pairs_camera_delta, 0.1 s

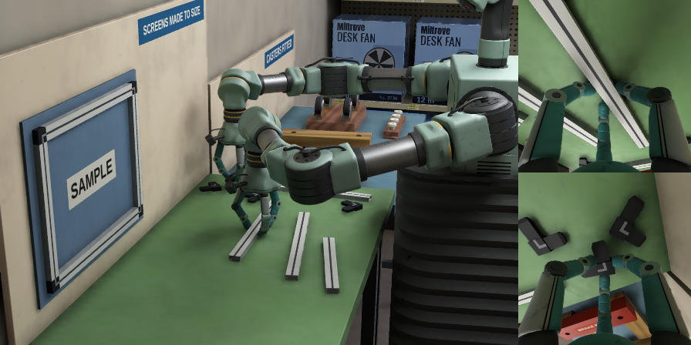R -62 5 2161, 0 95 32, -29 -31 91, 25, tips 0 -21 146, 18 10 146, -18 10 146. L 2 122 1882, 0 95 32, -96 -8 26, 32, tips 0 27 146, 19 -13 145, -18 -13 145. Base. Camera 1581, 0 -95 -32

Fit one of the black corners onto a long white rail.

R: position x=+0 y=+0 z=+0 rotation rx=+0.1 ry=+0.0 rz=+0.0 grip=-15 thumb thumb_x=+0 thumb_y=+7 thumb_z=-3 index index_x=-8 index_y=-6 index_z=-4 middle middle_x=+8 middle_y=-5 middle_z=-3 | L: position x=+0 y=+1 z=+0 rotation rx=-0.1 ry=+0.0 rz=-0.1 grip=+20 thumb thumb_x=+0 thumb_y=+10 thumb_z=+1 index index_x=+11 index_y=-4 index_z=+1 middle middle_x=-11 middle_y=-5 middle_z=+1 | base forward=+0 left=+0 turn_left=+0.0
